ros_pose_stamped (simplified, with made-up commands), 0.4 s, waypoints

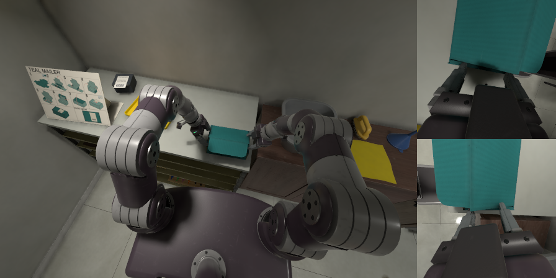R 451 -135 963, 18 35 -92, 95 18 25, 56. L 464 90 936, -2 -42 -91, -100 1 1, 86. Base. Head 9 59. Camera 5 10 1678, 51 8 -86, 15 -99 0
right_pose: {position: {x: 0.4508, y: -0.1348, z: 0.9628}, orientation: {x: -0.611, y: -0.765, z: -0.198, w: 0.041}}
right_gripper: {position: 0.0563}
left_pose: {position: {x: 0.4641, y: 0.0896, z: 0.9364}, orientation: {x: 0.687, y: -0.695, z: 0.146, w: 0.156}}
left_gripper: {position: 0.0865}
base: {forward: 0.0000, left: 0.0000, turn_left: 0.000}
head: {pan: 0.152, tilt: 1.028}

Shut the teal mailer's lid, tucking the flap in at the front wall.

right_pose: {position: {x: 0.4588, y: -0.1661, z: 1.0357}, orientation: {x: -0.664, y: -0.723, z: -0.183, w: 0.046}}
right_gripper: {position: 0.0561}
left_pose: {position: {x: 0.4638, y: 0.0874, z: 0.9238}, orientation: {x: 0.687, y: -0.698, z: 0.146, w: 0.144}}
left_gripper: {position: 0.0856}
base: {forward: 0.0000, left: -0.0002, turn_left: 0.000}
